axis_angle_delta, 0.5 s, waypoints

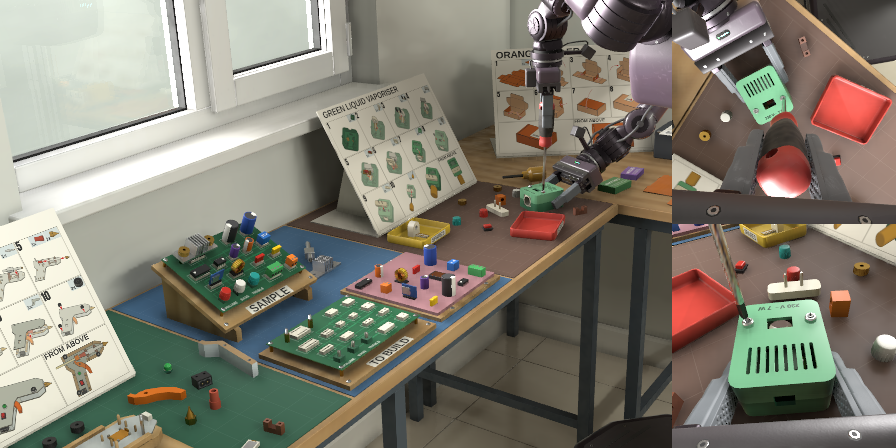R 454 -67 758, 20 87 -45, 97 -23 -1, 66. L 434 -35 953, -1 0 -100, -71 71 0, 33. Base. Camera -827 1508 1478, 75 -56 -36, -62 -78 -6

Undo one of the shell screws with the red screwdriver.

right position: 0.0 0.0 0.0; gripper: 5.6
left position: 0.1 0.1 -0.5; rotation: 0.33 0.75 0.57 0.1; gripper: 2.3
base: 0.0 0.0 0.0
